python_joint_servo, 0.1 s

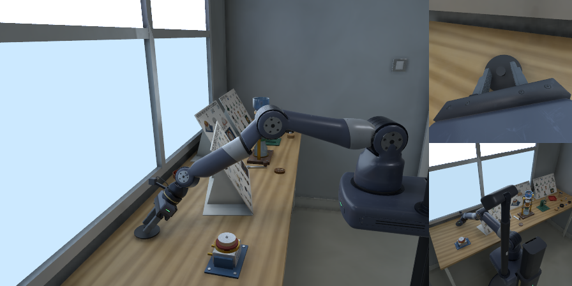R joints -15 85 33 30 21 140, 815 241 810, 60 35 -72, 50 -86 0, 44. Torso joints 545. Base. Camera 293 1095 1420, 28 -91 -31, -96 -28 -4
arm.servo_j([-0.256, 1.488, 0.580, 0.531, 0.374, 2.441])
arm.gripper.move(0.044)
torso.move(0.545)
base.move(0.000, 0.000, 0.000)

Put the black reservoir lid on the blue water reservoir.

arm.servo_j([-0.257, 1.495, 0.572, 0.530, 0.374, 2.444])
